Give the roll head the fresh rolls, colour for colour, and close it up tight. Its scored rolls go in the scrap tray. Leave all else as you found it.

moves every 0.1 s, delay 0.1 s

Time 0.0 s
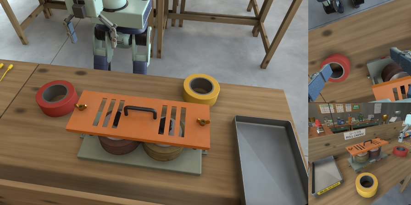C551 R449620414500600501598500480138e453508491

hold
B500501500
B502504500
B503508501
B505512501
B507516501
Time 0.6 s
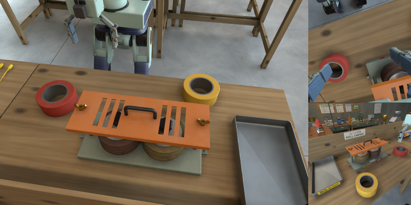C551 R451620412500600501598500480138e456508489

B508519502
B509522502
B511526502
B512529502
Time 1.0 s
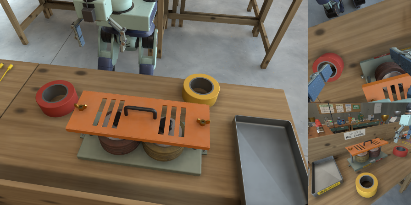C551 R459620407500600501598500480138e464508483

B513531503
B513533503
B514535503
B515536503
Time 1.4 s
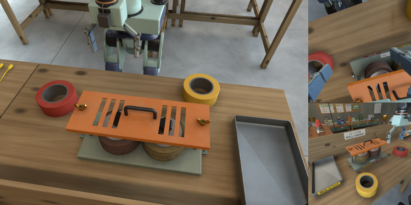C551 R473620399500600501598500481138e477508475

B516538503
B516538503
B516538503
B516539503
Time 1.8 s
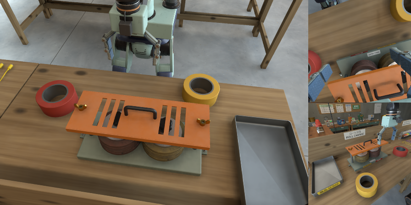C551 R489620389500600501598500482138e493508465

B516538503
B515537503
B515536503
B514534503
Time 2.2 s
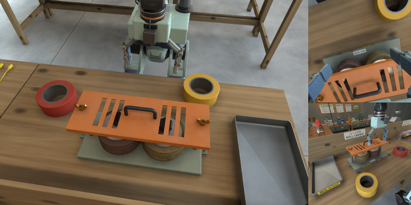C551 R505620379500600501599500483138e508508455

B513532503
B512529503
B511526502
B510523502
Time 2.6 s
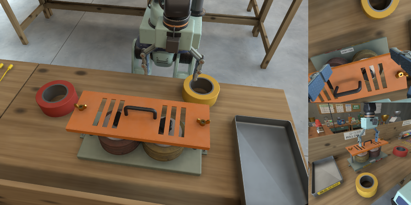C551 R518620371500600501599500484138e520508448

B508520502
B507517502
B506514501
B504510500
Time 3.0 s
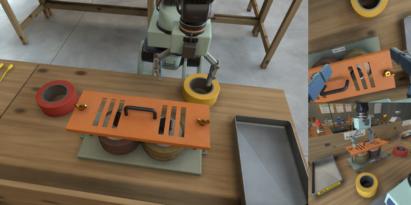C551 R527620367500600501599500484138e527508444

B502505500
hold
hold
hold
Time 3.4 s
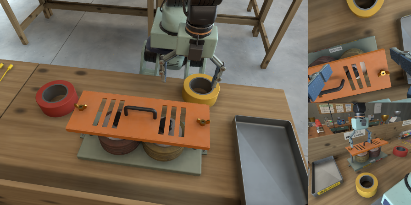C551 R528620366500600501599500485138e528508443

hold
R501489499500508500500
R501480497500518500500
R504481492500532500500
